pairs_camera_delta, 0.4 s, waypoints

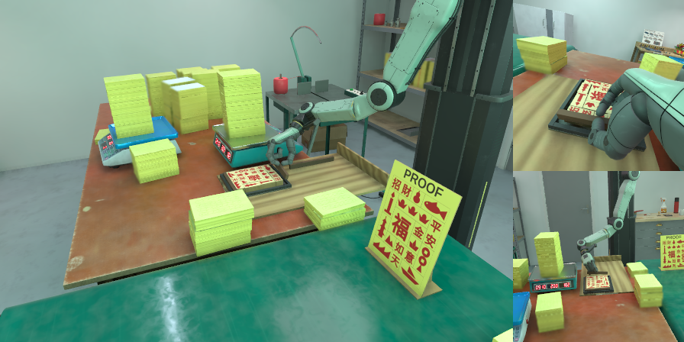R 89 -18 1390, -6 99 -8, -96 -8 -27, 0, tips 22 42 129, 24 67 131, 8 54 78, -14 51 69. Base. Camera 1439, -4 -90 -44

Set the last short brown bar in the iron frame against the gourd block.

position x=-2 y=+11 z=+5 rotation rx=-2.8 ry=-1.2 rz=+4.8 thumb thumb_x=+0 thumb_y=+3 thumb_z=-2 index index_x=+0 index_y=-3 index_z=-2 middle middle_x=+0 middle_y=-1 middle_z=+2 ring ring_x=+0 ring_y=-1 ring_z=+2
